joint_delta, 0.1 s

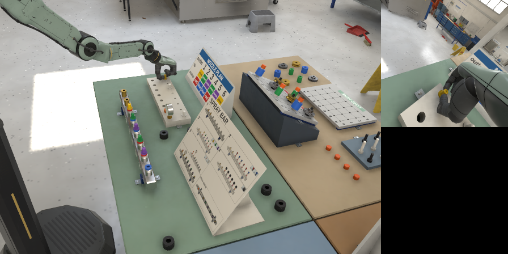R joints 0 35 42 -9 -37 13, 809 2 36, 6 -1 -100, 99 -13 6, 3, tips 22 39 129, 24 70 131, 8 53 89, -13 48 79. Torso joints 823. Base. Camera -339 -1176 977, 60 52 -61, 67 -74 3

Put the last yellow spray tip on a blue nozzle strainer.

R500500501500500500499t500501499i500498499m500500500r500500499 B500500500
